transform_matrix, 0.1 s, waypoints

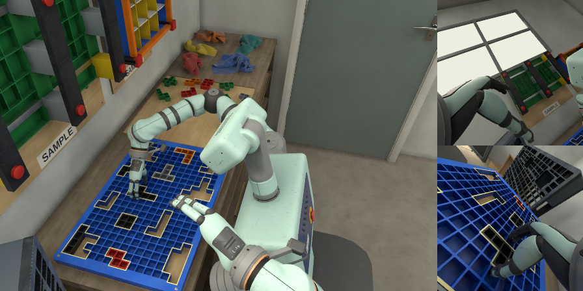R 541 -111 49, -2 0 -100, -2 100 0, 63, tips 13 2 105, 18 77 106, 3 77 105. L 197 265 474, 65 -49 -58, -63 7 -77, 81, tips 13 10 103, 18 -89 104, 3 -90 105. Base. Camera 69 606 954, 20 -73 -65, -96 -27 2
right matrix: -1.000 -0.021 -0.021 0.541 -0.021 1.000 0.000 -0.111 0.021 0.000 -1.000 0.049; gripper: 0.063; thumb: 0.013 0.002 0.105; index: 0.018 0.077 0.106; middle: 0.003 0.077 0.105
left matrix: -0.417 -0.630 0.655 0.197 -0.871 0.073 -0.485 0.265 0.258 -0.773 -0.580 0.474; gripper: 0.081; thumb: 0.013 0.010 0.103; index: 0.018 -0.089 0.104; middle: 0.003 -0.090 0.105
base: 0.000 0.000 0.000

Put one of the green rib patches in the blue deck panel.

right matrix: -1.000 -0.021 -0.021 0.544 -0.021 1.000 -0.001 -0.121 0.021 0.000 -1.000 0.059; gripper: 0.078; thumb: 0.013 -0.007 0.105; index: 0.018 0.086 0.106; middle: 0.003 0.086 0.105
left matrix: -0.417 -0.630 0.655 0.197 -0.872 0.074 -0.484 0.264 0.257 -0.773 -0.580 0.475
